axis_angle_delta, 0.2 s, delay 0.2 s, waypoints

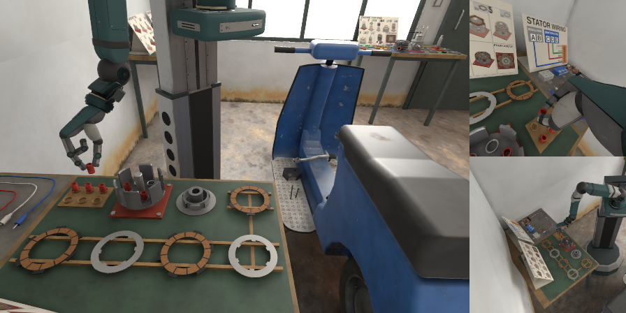R 180 -531 124, 37 -11 -92, -32 -95 -1, 4, tips 15 32 124, 16 58 126, 7 45 65. Base. Camera 790 -666 499, -56 61 -55, 72 69 3

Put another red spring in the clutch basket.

position: 5.8 8.4 0.0; rotation: 0.01 0.00 1.00 8.0; gripper: 0.0; thumb: 0.1 0.5 -0.2; index: 0.0 -0.5 -0.2; middle: 0.0 0.0 0.1
base: 0.0 0.0 0.0
